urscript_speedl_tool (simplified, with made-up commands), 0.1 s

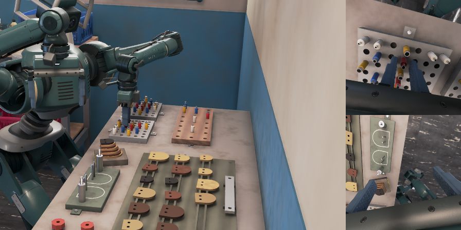R -283 393 1174, 0 100 0, -96 0 -28, 110. L -141 596 1596, -1 100 1, 11 -1 99, 24. Base. Camera 640, 1 33 94, 100 -4 0

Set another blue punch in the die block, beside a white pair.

right: speedl(in_tool([0.000, 0.000, 0.000, 0.00, 0.00, 0.00]), a=5)
right: rq_move(0)
left: speedl(in_tool([0.000, 0.000, -0.039, 0.00, 0.00, 0.00]), a=5)
left: rq_move(199)
set_base([0.000, 0.000, 0.00])
